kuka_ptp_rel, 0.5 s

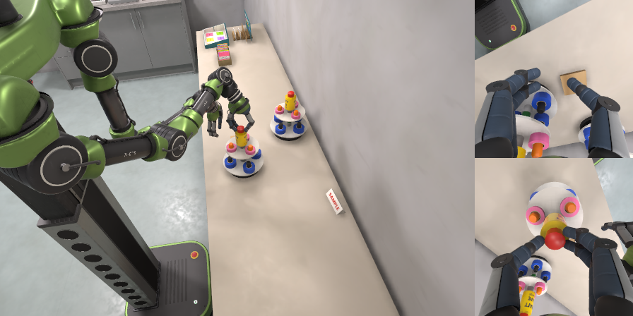R joints -55 47 54 -40 -95 -101, 511 273 246, -1 -1 -100, -87 49 0, 28, tips 0 -23 145, 12 22 146, -12 21 146. L joints 24 -9 116 -25 -74 -142, 405 411 132, 0 0 -100, 47 88 0, 41, tips 0 30 146, 12 -29 147, -12 -28 146. Torso joints 780. Base. Camera 438 -641 1044, 3 68 -73, 99 -13 -7

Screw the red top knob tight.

R: PTP_REL {A1 0.50, A2 11.66, A3 -22.52, A4 2.12, A5 -12.92, A6 33.17}
R: GRIP(8.9)
R: SET_thumb({thumb_x 0.0, thumb_y 6.8, thumb_z -3.0})
R: SET_index({index_x 0.0, index_y -7.1, index_z -1.9})
R: SET_middle({middle_x 0.0, middle_y -5.3, middle_z -1.8})
L: GRIP(40.7)
